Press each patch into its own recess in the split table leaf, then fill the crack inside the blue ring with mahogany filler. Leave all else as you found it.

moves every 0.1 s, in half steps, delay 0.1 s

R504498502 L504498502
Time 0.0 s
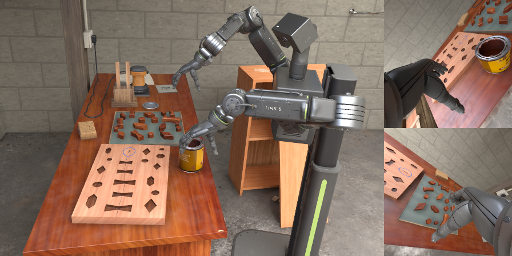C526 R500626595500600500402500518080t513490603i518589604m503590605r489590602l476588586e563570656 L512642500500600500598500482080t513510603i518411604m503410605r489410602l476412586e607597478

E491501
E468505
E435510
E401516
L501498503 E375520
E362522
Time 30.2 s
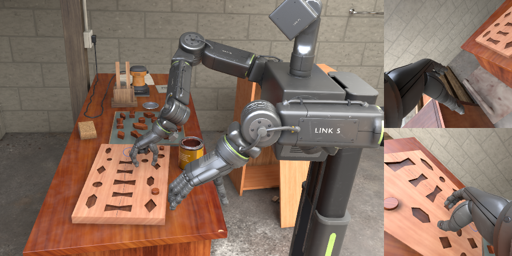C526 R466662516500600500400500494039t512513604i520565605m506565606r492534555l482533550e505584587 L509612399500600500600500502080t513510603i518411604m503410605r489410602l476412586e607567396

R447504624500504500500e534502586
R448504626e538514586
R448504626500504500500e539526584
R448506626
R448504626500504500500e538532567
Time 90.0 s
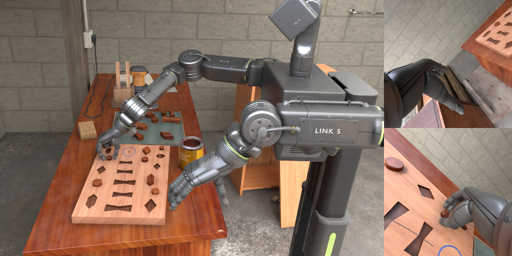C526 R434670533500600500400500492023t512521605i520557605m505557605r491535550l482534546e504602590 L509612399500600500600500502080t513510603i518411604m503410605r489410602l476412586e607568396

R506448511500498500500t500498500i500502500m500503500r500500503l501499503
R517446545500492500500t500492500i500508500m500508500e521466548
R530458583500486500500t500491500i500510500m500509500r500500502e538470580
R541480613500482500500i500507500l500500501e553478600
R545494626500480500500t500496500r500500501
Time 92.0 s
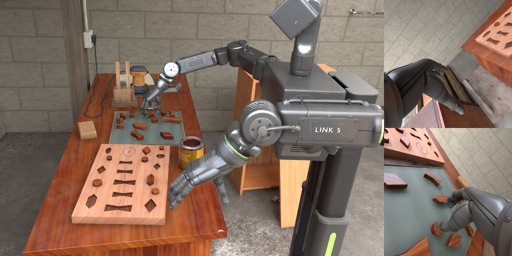C526 R465665620499600499417499445042t512511605i520567605m505567605r492534555l482533550e554602638 L509612399500600500600500502080t513510603i518411604m503410605r489410602l476412586e607567396

hold
hold
hold
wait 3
R503500497
hold
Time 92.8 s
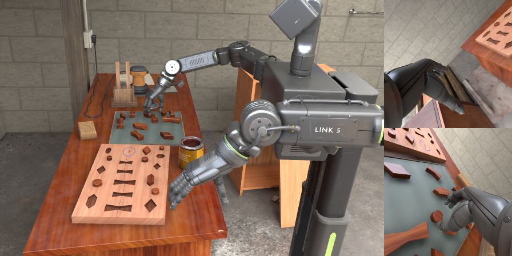C526 R466665623500600500418500443042t512511605i520567605m505567605r492534555l482533550e555602638 L509612399500600500600500502080t513510603i518411604m503410605r489410602l476412586e607567396

hold
hold
R502516499
R503532501
R503540501
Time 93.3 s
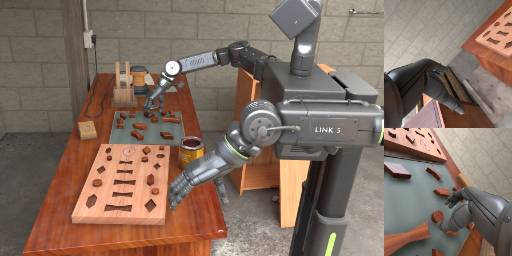C526 R466667623500600500418500443042t512511605i520567605m505567605r492534555l482533550e555602638 L509612399500600500600500502080t513510603i518411604m503410605r489410602l476412586e607567396

R502534499
R502524499
R502514499500498500500
hold
hold
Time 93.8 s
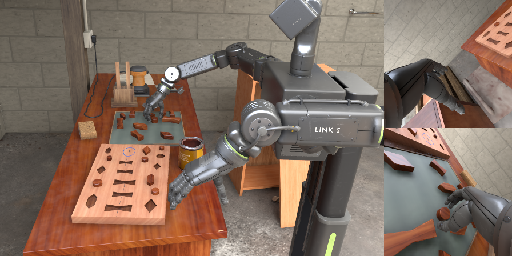C526 R466673623500600500418500443042t512511605i520567605m505567605r492534555l482533550e553604637 L509612399500600500600500502080t513510603i518411604m503410605r489410602l476412586e607567396

hold
Rt500504500i500497500m500497500
Rt500506500i500495500m500495500
Ri500495500m500495500
Rt500505500i500495500m500495500
Rt500504500i500495500m500495500
Rt500504500i500495500m500495500
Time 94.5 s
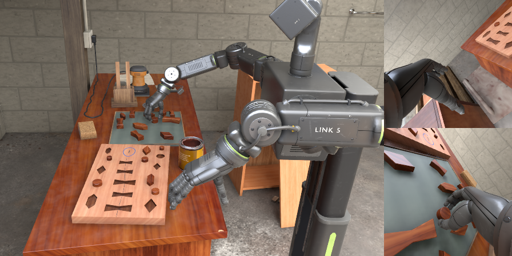C526 R466673623500600500418500442030t512518605i520560605m505560605r492534555l482533550e553604637 L509612399500600500600500502080t513510603i518411604m503410605r489410602l476412586e607567396

Rt500504500i500495500m501495500
Rt500500499i500495500m501500500
Rt500504499i500498499m500498499
Rt501510498i499497499m500496498r500500498l500500498
Rt502515497i499496499m499494498l501500498
